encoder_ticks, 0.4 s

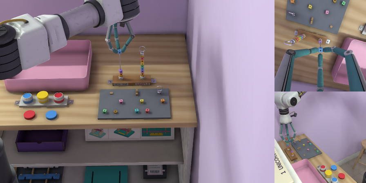R joints 87 11 -110 71 94 -70 -54, 657 -6 164, -1 1 -100, -41 91 1, 13, tips 0 -13 200, 12 8 199, -10 6 199. Torso joints 500. Base. Camera -436 -1002 1231, 58 48 -66, 63 -78 -2
3038,2173,799,2858,3119,1255,1430,13,0,-13,200,12,8,199,-10,6,199,500,0,0,2048

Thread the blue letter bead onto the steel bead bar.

3036,2174,801,2858,3118,1254,1402,11,0,-12,200,11,6,199,-11,6,199,500,0,0,2048
